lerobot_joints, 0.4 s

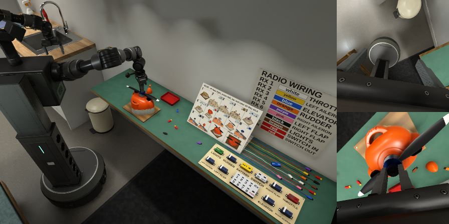R joints 46 131 -71 108 -65 21 148, 96 -699 175, 0 0 -100, 95 31 0, 24. L joints 143 -13 -133 90 -30 51 -159, 484 -39 289, 0 0 -100, 0 -100 0, 110. Torso joints 724. Base. Camera -1130 -758 1113, 72 -8 -69, -10 -99 0
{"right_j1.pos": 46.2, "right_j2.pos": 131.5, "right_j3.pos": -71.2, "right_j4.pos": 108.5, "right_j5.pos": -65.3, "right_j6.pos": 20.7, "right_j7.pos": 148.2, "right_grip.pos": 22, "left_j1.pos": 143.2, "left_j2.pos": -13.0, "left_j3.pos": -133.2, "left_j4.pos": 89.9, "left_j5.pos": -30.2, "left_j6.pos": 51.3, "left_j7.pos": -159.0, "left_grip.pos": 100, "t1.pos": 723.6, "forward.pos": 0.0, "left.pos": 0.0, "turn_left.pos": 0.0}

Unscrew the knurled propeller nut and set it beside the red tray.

{"right_j1.pos": 42.5, "right_j2.pos": 131.4, "right_j3.pos": -73.2, "right_j4.pos": 108.6, "right_j5.pos": -60.0, "right_j6.pos": 20.9, "right_j7.pos": 110.5, "right_grip.pos": 0, "left_j1.pos": 143.1, "left_j2.pos": -13.4, "left_j3.pos": -133.2, "left_j4.pos": 89.3, "left_j5.pos": -30.3, "left_j6.pos": 51.8, "left_j7.pos": -159.0, "left_grip.pos": 100, "t1.pos": 722.5, "forward.pos": -0.1, "left.pos": 0.0, "turn_left.pos": 0.0}
